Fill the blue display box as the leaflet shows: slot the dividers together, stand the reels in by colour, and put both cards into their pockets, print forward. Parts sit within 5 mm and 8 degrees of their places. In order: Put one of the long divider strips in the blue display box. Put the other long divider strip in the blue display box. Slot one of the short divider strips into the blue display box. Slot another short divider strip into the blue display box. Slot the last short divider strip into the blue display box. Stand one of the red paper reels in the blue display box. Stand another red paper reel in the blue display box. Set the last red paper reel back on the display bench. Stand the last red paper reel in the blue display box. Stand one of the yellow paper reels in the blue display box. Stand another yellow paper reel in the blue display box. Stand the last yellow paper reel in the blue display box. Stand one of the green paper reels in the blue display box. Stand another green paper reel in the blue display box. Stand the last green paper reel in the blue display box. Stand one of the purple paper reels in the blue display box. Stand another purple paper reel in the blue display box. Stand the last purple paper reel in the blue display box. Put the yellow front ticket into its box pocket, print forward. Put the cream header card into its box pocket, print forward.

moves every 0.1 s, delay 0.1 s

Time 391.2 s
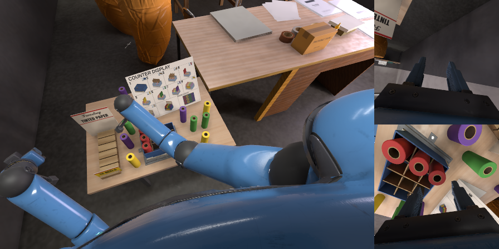C560 R446684356506599515409499542063e504635298 L355646302438560551436500423047e443655230

R550496496503486500500
R553500495503486499500
R555501495502486499500
R554499496502486499500
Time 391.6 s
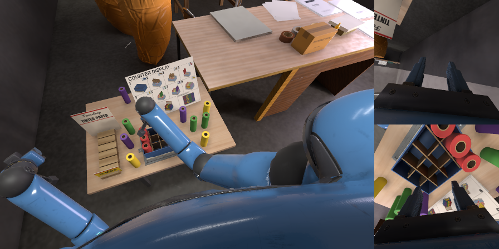C560 R467682354502598520403497523063e519646290 L355646302438560551436500423047e442655230

R554500495502486499500
R554501494502486499500
R553501494503487499500
R554501493503487499500
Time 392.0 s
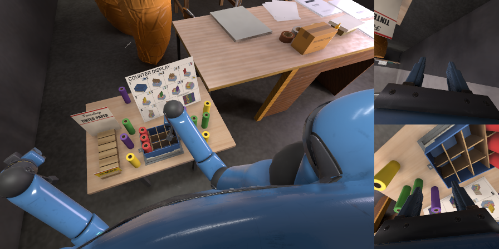C560 R491682352498597523400497501063e535653279 L355646302438560551436500423047e443655230

R555501492503487499500
R553500493503487499500
R551500494503486499500
R547502494503487499500
